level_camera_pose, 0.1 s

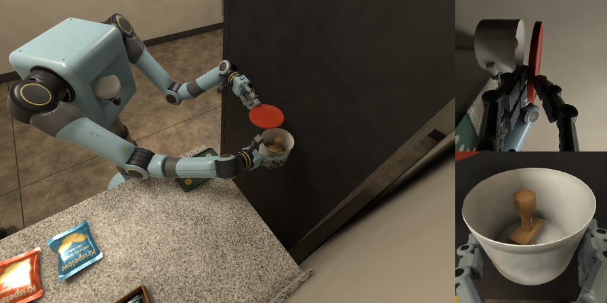R 198 638 510, 77 29 56, 59 0 -81, 101. L 136 545 653, 49 12 -86, 6 -99 -10, 9. Camera 1633, 3 79 61, 100 -4 0
R550659377577529556559500419101 L534636413549512414506401490009

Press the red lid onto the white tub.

R550659379579529555557501418064 L537640408550508413505400494000
